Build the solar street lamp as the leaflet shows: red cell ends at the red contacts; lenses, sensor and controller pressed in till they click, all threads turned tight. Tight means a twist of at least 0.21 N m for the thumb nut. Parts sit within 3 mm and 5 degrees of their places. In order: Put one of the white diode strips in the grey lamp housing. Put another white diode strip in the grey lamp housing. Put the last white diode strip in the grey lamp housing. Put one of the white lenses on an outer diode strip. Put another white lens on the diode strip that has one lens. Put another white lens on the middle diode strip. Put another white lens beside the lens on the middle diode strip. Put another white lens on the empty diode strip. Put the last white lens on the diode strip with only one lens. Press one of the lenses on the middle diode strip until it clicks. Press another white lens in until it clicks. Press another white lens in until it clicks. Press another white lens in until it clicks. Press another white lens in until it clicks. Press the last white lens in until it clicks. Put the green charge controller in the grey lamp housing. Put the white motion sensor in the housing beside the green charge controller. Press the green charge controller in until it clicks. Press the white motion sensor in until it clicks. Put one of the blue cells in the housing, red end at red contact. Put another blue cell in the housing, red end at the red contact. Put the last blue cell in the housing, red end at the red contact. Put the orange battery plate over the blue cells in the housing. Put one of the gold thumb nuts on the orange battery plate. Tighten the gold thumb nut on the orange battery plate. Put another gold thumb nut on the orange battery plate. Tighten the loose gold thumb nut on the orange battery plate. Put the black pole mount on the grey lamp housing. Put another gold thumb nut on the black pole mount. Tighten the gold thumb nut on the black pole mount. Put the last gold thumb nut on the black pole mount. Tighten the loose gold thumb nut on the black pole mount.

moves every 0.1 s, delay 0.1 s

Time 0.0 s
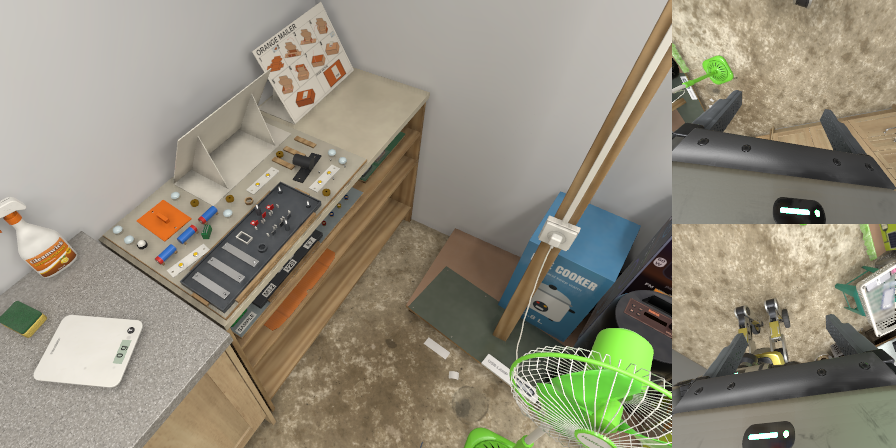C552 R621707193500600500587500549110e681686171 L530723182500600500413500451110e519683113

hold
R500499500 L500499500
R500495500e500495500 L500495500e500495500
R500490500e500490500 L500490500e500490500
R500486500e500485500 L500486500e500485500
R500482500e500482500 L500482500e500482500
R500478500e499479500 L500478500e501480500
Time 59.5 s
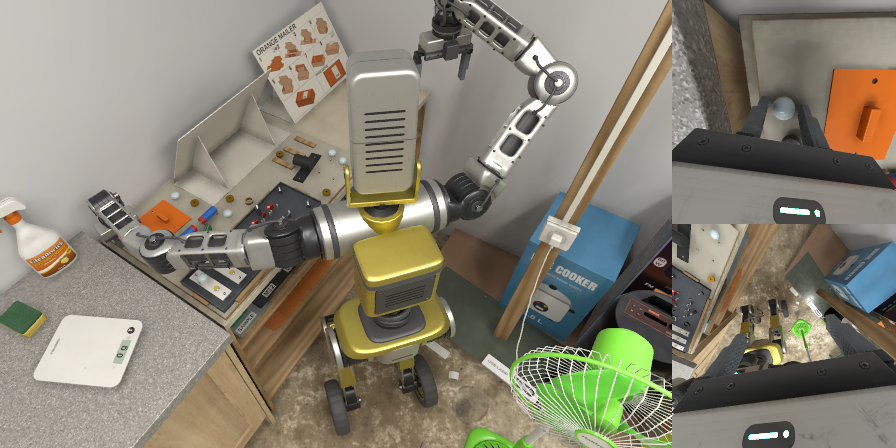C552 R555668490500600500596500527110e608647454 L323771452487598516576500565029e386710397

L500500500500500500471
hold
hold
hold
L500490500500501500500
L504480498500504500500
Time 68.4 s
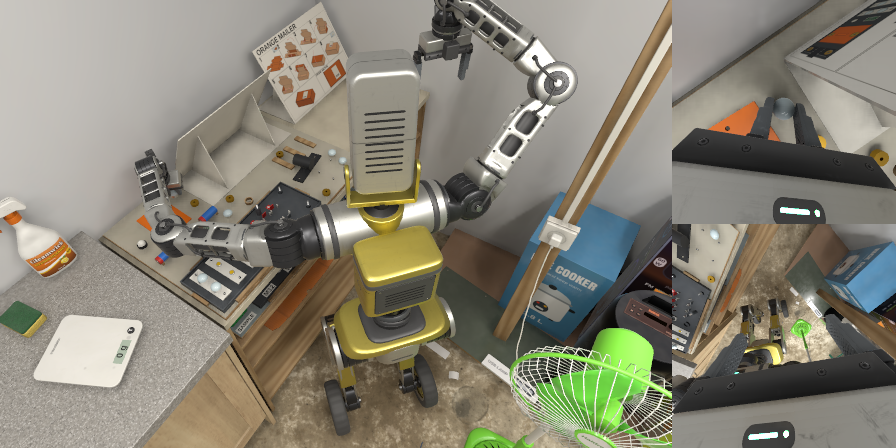C552 R555668490500600500596500527110e608647454 L353763493495591541599501511029e387712406

L533473449500526499500
L537481443499529499500
L539487441499530499500
L540491440500530499500
L540495439500531499500
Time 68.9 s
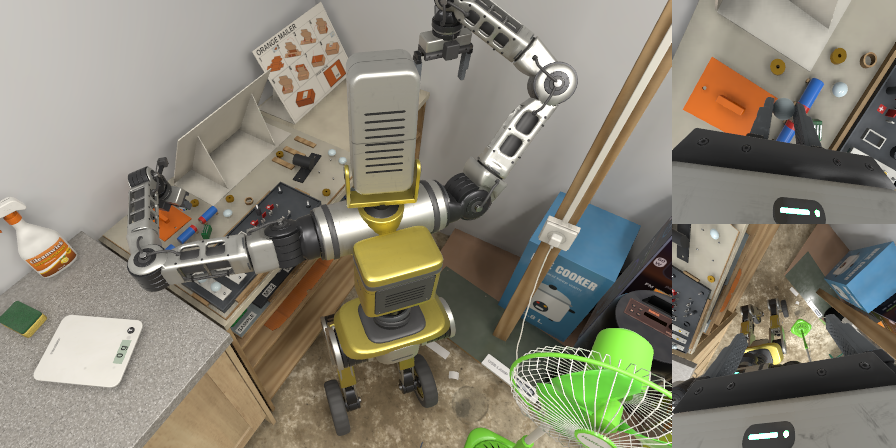C552 R555668490500600500596500527110e608647454 L373752464515591538592501461029e388700375

L539498438499531499500
L539502438499531499500e518480458
L538505439500531500500e521484459
L535509443500529500500e522485463
L531513449499525499500e519489473
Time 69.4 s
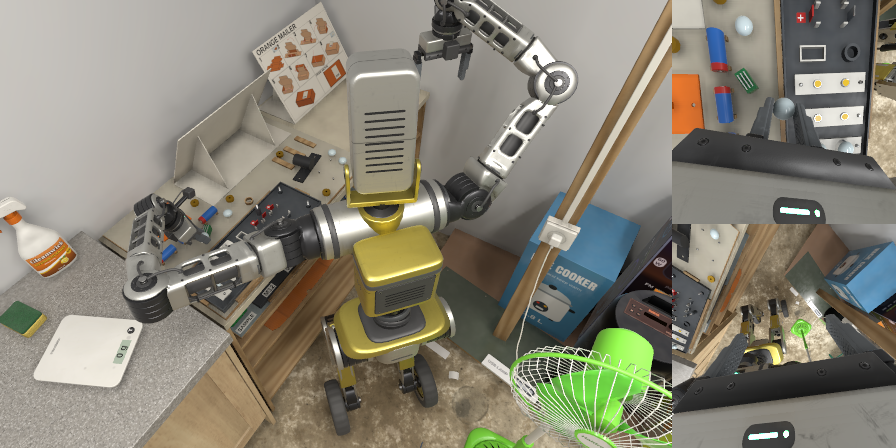C552 R555668489500600500596500527110e608647454 L394754433532592524558502418029e399689352

L521516466499517499500
L510516484500508499500
L503512494
L500507499500501500500
L500503500
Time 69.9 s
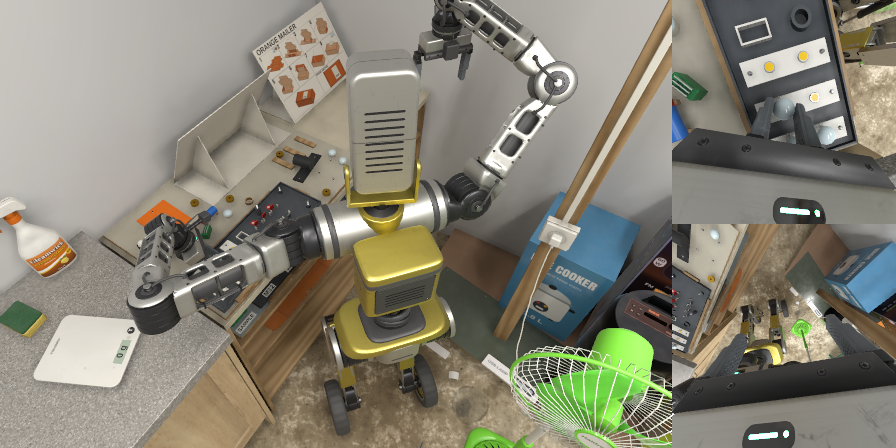C552 R555668490500600500596500527110e608647454 L401760424536591518544501410029e402688348

L500502500
hold
hold
hold
L499502500
L499505500
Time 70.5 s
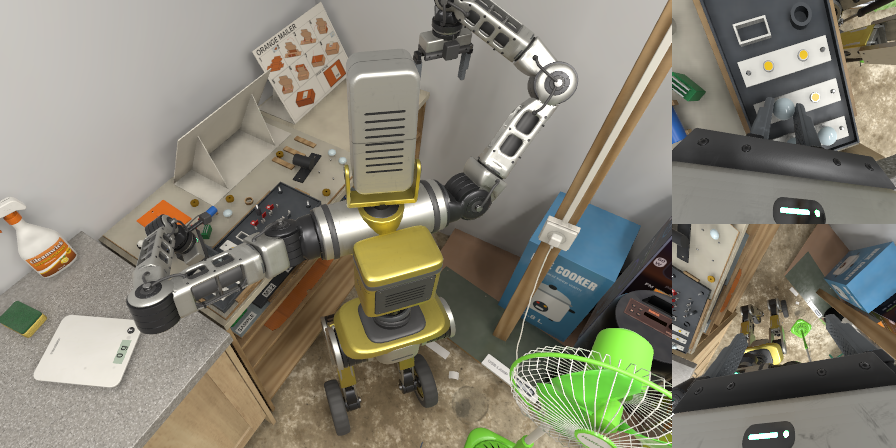C552 R555668490500600500596500527110e608647454 L400762423536591518543501410029e402688349

L500509500
L500510500
L500507499
hold
L500503500499500500500
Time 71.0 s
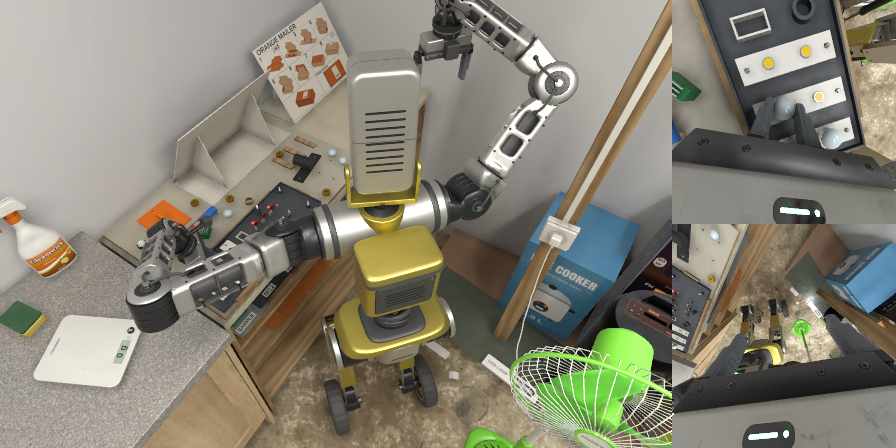C552 R556668490500600500596500527110e608647454 L401764423536591519543501410029e401688349

hold
hold
L500502500500500500514
L500501500
L500499500
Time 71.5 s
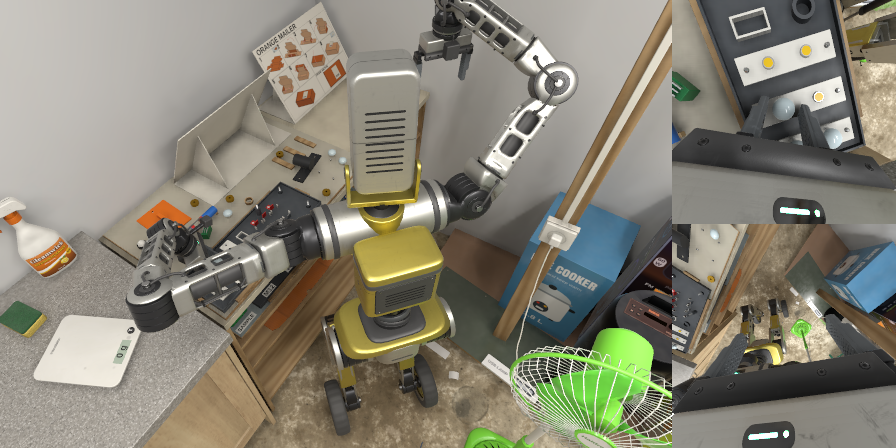C552 R555668490500600500596500527110e608647454 L400765423537591518543500410043e401688350

L500496500
L501490501
L504483505500499501500
L516480520499497501500
L527481537499495502500
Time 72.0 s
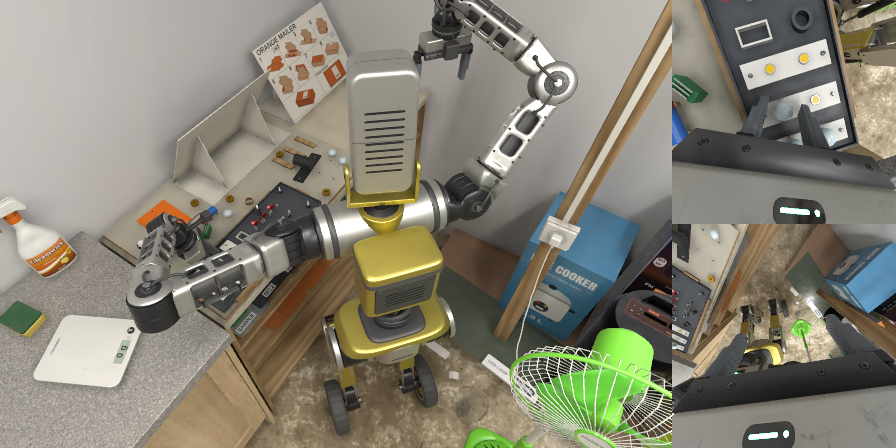C552 R555668489500600500596500527110e608647454 L403758427535592518545500411043e401688350

L535486548499494502500
L539490553499493502500
L540493554499493502500
L540494554499493502500
L540495554499492502500
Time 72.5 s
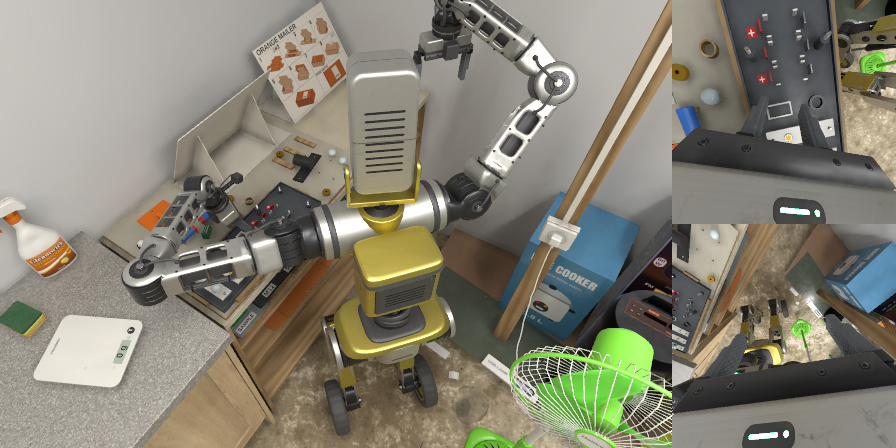C552 R555668490500600500596500527110e608647454 L422753456529594519555500417043e387700376

L541497554499492502500e496532577
L541498554498492502500e505524579
L541498555499493502500e514518577
L541499554499493502500e523516574
L541501553499493502500e530511569
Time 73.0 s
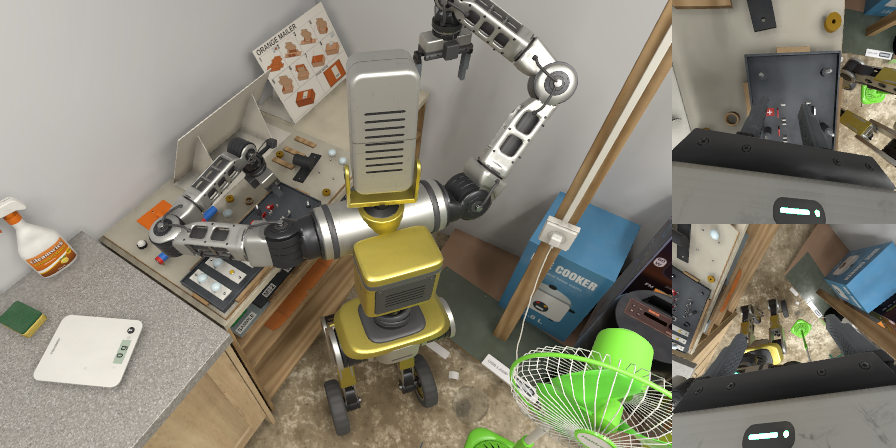C552 R555668490500600500596500527110e608647454 L443751486523595520566500425043e390713417

L541502553498493502500
L541502554498493502500
L541503554499493502500
L540504554499493502500
L540505554499493502500
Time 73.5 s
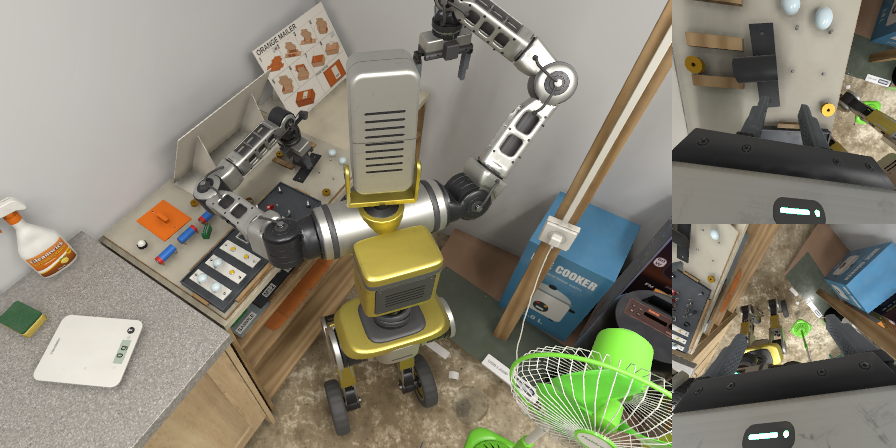C552 R555668490500600500596500527110e608647454 L464752516516597519576500435043e412714450

L539507552498493501500
L535510547499493501500
L531512542499494501500
L521513529500497501500
L510514515
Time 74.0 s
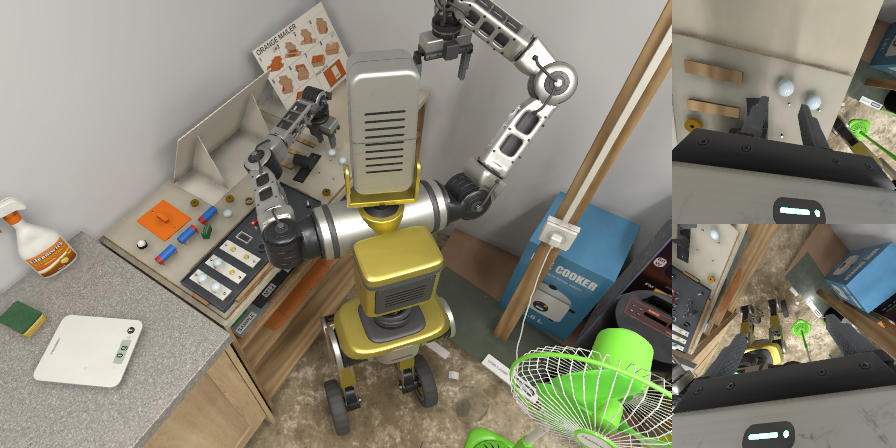C552 R555668490500600500596500527110e608647454 L481757540511598517582500443043e443710466

L502512506501499500500
L500508502
L500505501
hold
hold
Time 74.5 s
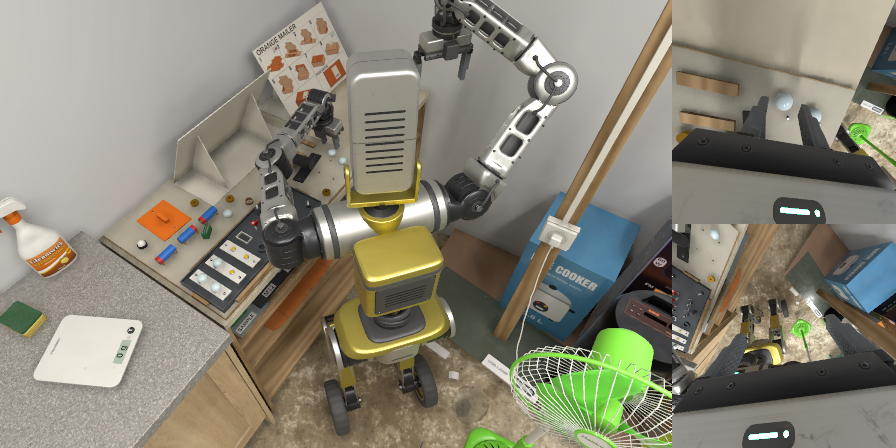C552 R555668490500600500596500527110e608647454 L481761541511598517583501444043e446711466

hold
hold
L500511499500500499500
L501520499
L501523500
L501520500499501500500
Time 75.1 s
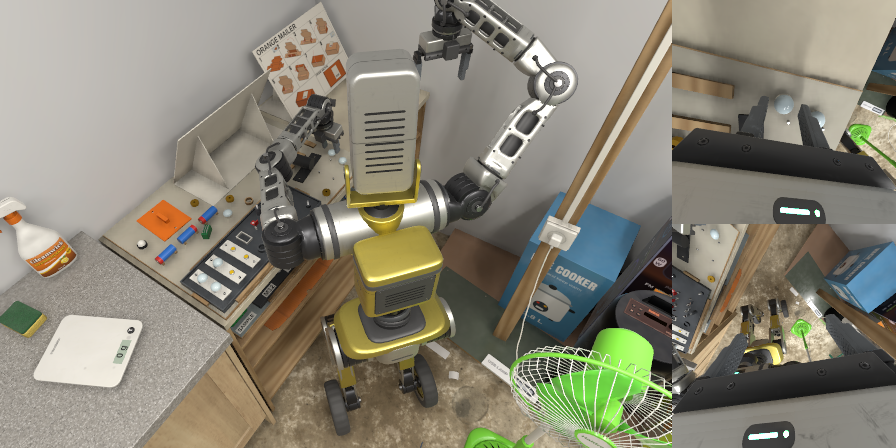C552 R555668490500600500596500527110e608647454 L481768541512598517583500444043e446714466

L500513499
L500504500500500500500
hold
hold
L500499500500500500460
L500499500500500500460
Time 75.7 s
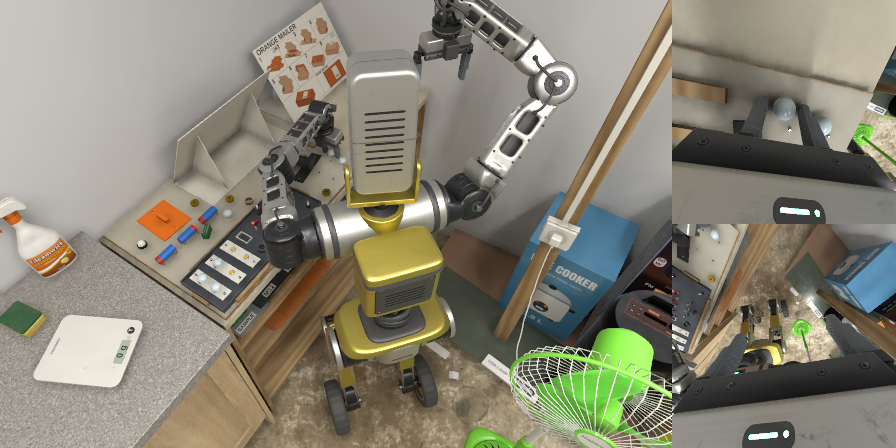C552 R555668490500600500596500527110e608647454 L481771541512598517582500443029e447716465

L500500500500500500471
hold
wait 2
L499490498
L497479494500501500500
L488472482500503500500
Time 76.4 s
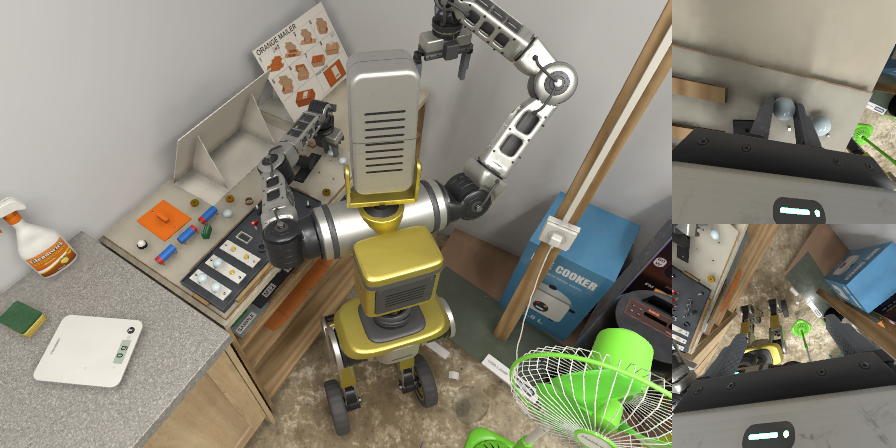C552 R555668490500600500596500527110e608647454 L481768541512598517582500443029e444714465

L480470468500506500500
L472473456500508500500
L468478448499510500500
L465484443499511500500
L464487441499511500500
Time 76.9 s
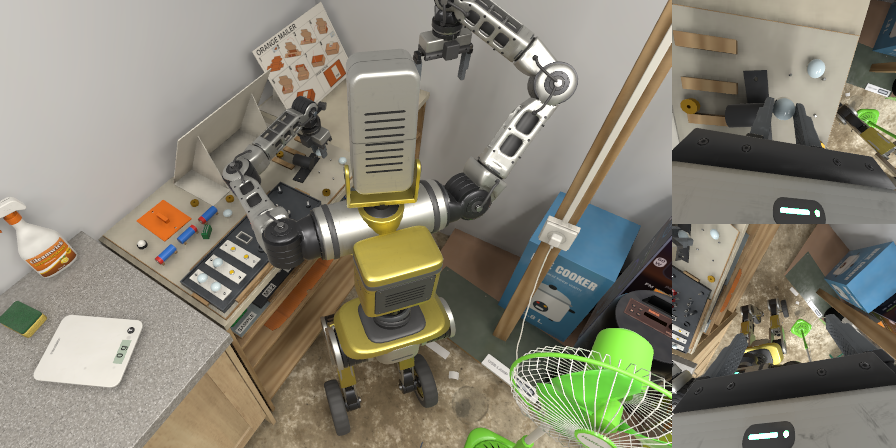C552 R555668490500600500596500527110e608647454 L469754519514598516574501433029e415713452

L464490441498511500500
L464492441498511500500
L464495441499511500500
L463496441499511500500
L463497441499511500500
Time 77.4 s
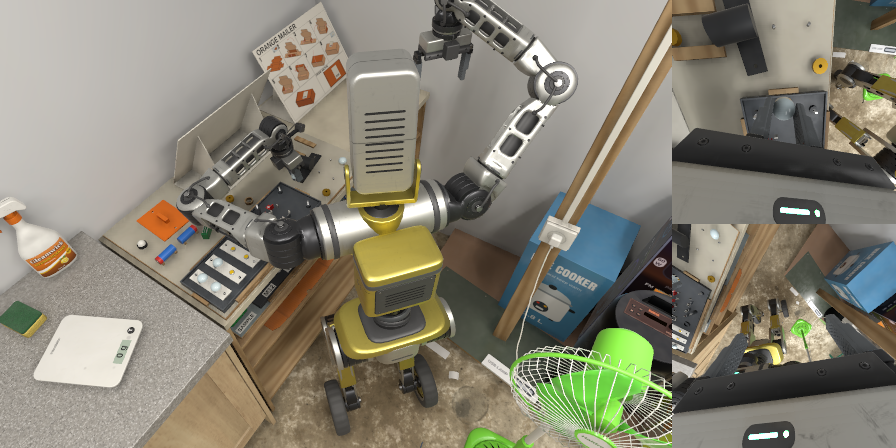C552 R555668490500600500596500527110e608647454 L451749487517598513559501419029e393712425

L463499441499511500500
L463500441499511500500
L464501441499511500500
L464503440499511500500
L463504440499511500500
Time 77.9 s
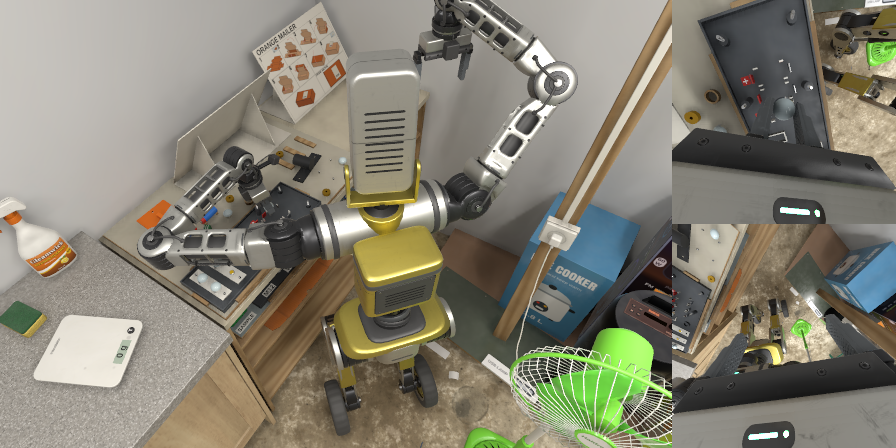C552 R555668490500600500596500527110e608647454 L431749451519598508540500408029e386703384

L463506441499511500500
L464509442499511500500e530468425
L467513446500510500500e535475437
L470516452500509500500
L478518466500507501500
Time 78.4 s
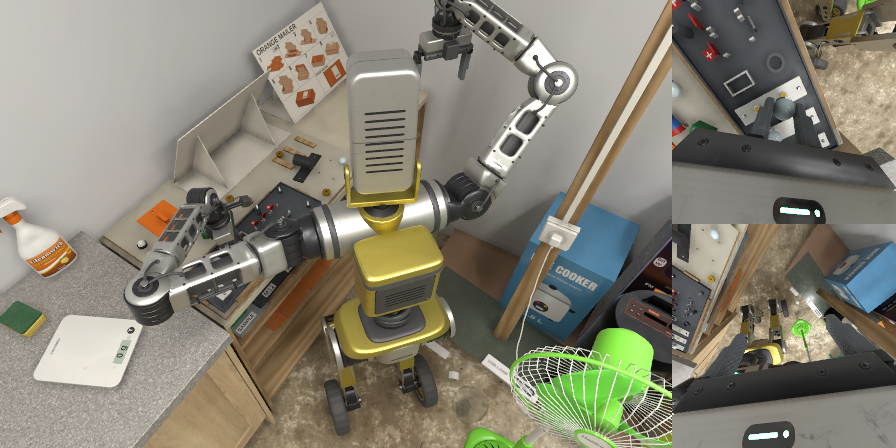C552 R555668489500600500596500527110e608647454 L416754423521598505523500403029e403688347

L489517483
L496513495
L499508499
L500504500
L500502500
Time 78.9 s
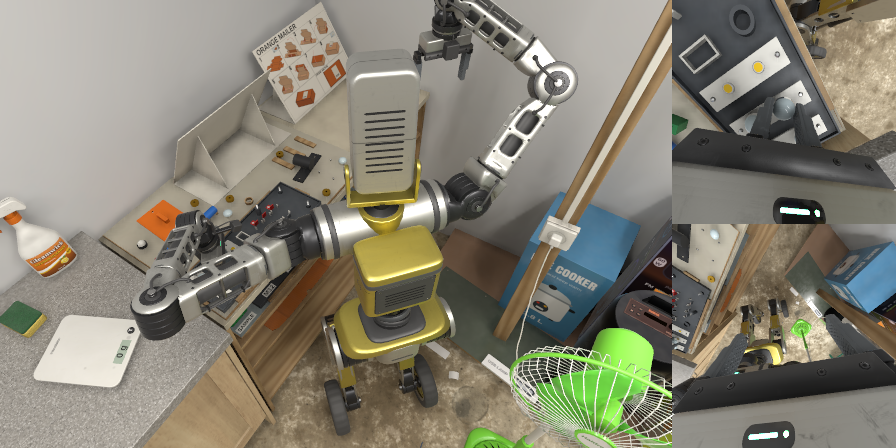C552 R555668490500600500596500527110e608647454 L411761416520598504519500402029e405686345

hold
hold
hold
L500503500499500499500
L500506500
L499509500
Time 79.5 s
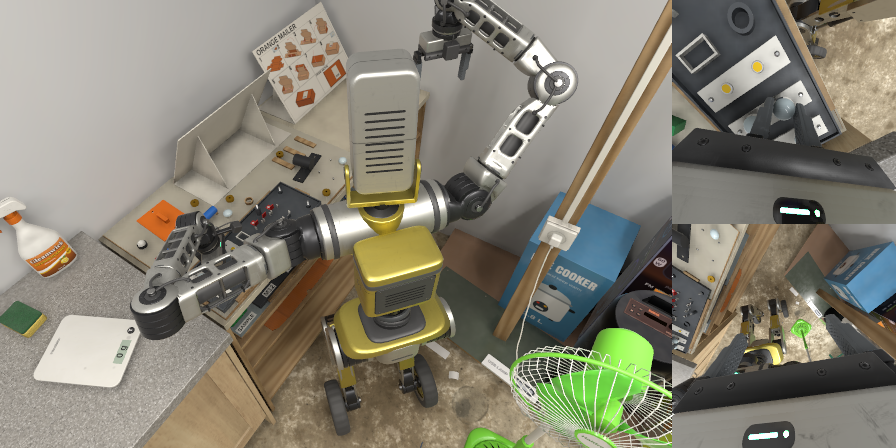C552 R555668490500600500596500527110e608647454 L411763416521598503519499402029e405686346

L499509500
L500506500
hold
hold
L501502500500500500514
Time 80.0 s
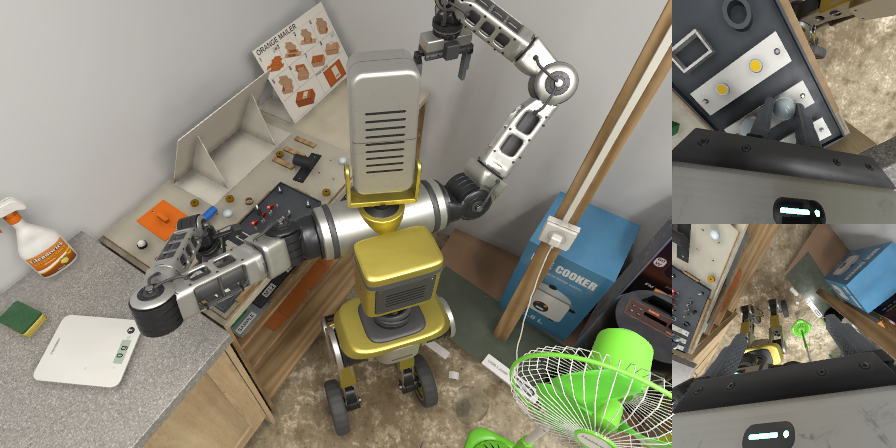C552 R555668490500600500596500527110e608647454 L411765416521598503519499402029e404686346

L500501500
L500500500
L500497500
L500489502
L499480508500501500500
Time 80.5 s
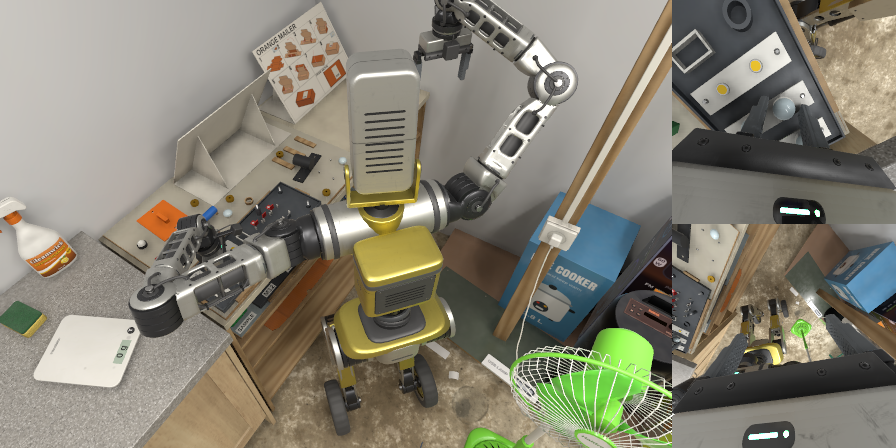C552 R555668490500600500596500527110e608647454 L411763416521598503519499402043e404686346

L495477527500504503500
L491480549499507505500
L488486563499508506500
L487492568500508507500
L487497569501508507500
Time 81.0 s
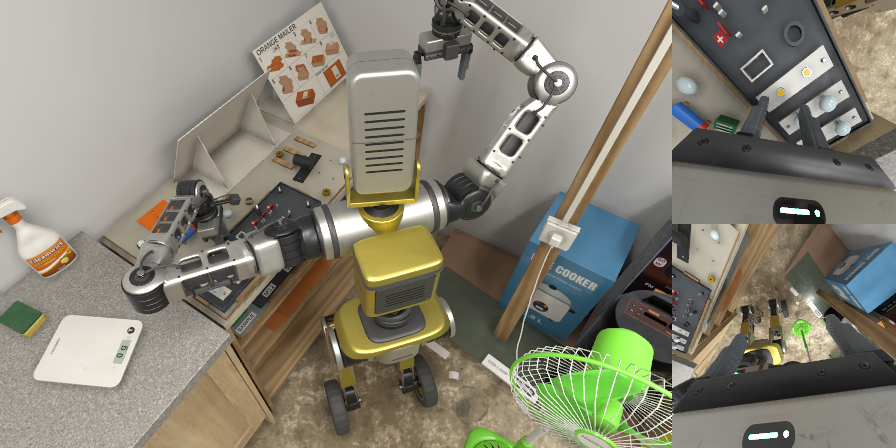C552 R555668490500600500596500527110e608647454 L405754442512599500507499400043e389697370

L487502569501509508500
L488507566501509508500e497525568
L489511559501508507500
L492514540501505505500
L495517520
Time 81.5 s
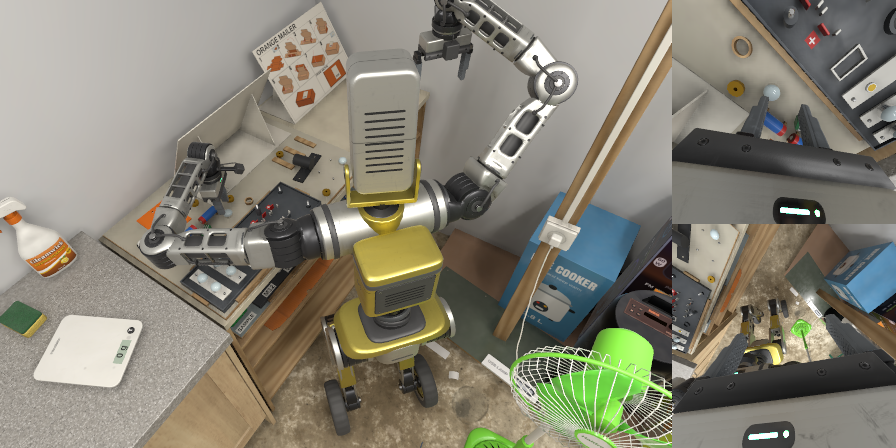C552 R555668490500600500596500527110e608647454 L398757473501600499494500400043e386710402

L497513506501501501500
L498508501
hold
L500502500
hold
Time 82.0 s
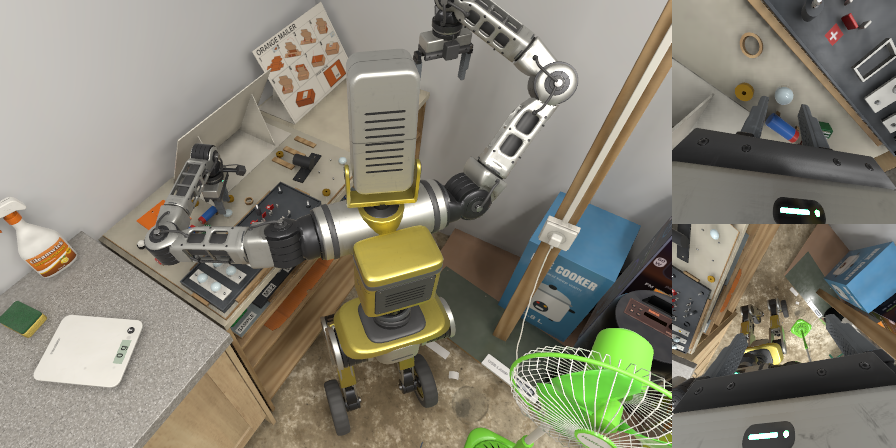C552 R555668490500600500596500527110e608647454 L397762475500600500493500400043e387711403

hold
hold
L500510500
L501520500
L501523500
L500519500500501500500
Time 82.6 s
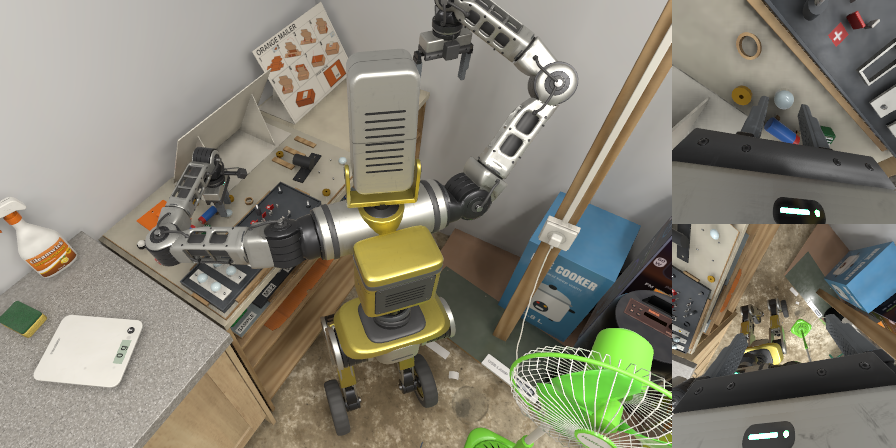C552 R555668490500600500596500527110e608647454 L398767475500600500493500400043e387713403

L500512500
hold
hold
hold
L500500500500500500460
L500500500500500500460
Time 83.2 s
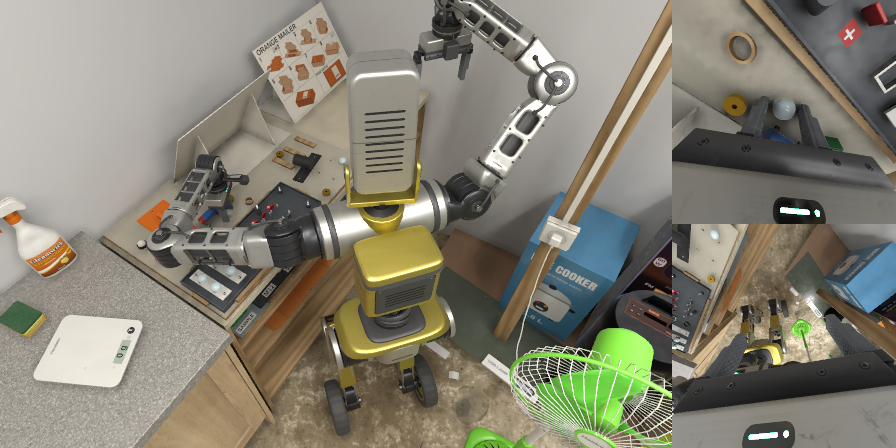C552 R555668490500600500596500527110e608647454 L398771475500600500492500400037e387714403

L500500500500500500463
hold
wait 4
L501489499
L502478494
L505470477
